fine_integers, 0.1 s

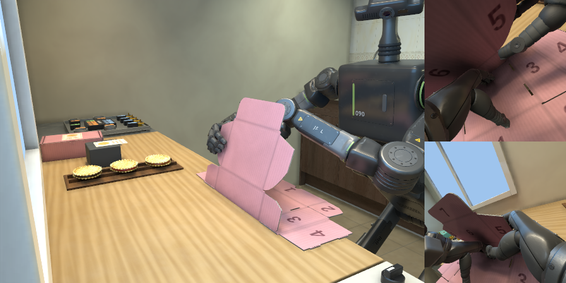R 550 -113 968, 14 93 -33, 94 -2 34, 42, tips 15 19 124, 21 76 125, 4 75 126, -12 75 122, -27 78 109. L 520 -29 862, -8 -2 -100, -100 4 8, 96, tips 15 12 123, 21 -106 124, 4 -107 125, -13 -107 122, -28 -104 102. Base. Camera 1045 719 1223, -45 -86 -24, -88 47 -3
55032,-11290,96814,-13598,-16925,-13332,4177,1518,1877,12414,2112,7570,12533,386,7537,12593,-1237,7520,12155,-2748,7795,10927,52018,-2941,86161,21264,-22206,-646,9600,1497,1213,12301,2119,-10602,12371,371,-10659,12496,-1252,-10689,12155,-2812,-10438,10221,0,0,0

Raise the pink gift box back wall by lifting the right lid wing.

58616,-11256,97669,-14266,-14595,-11651,4809,1518,1277,12414,2112,7970,12533,386,8037,12493,-1237,8120,12155,-2748,8295,10927,51524,-2794,85058,21107,-21900,-1170,8775,1505,1204,12307,2121,-10596,12373,290,-8929,12770,-1252,-10690,12154,-2811,-10438,10222,-6,1,0
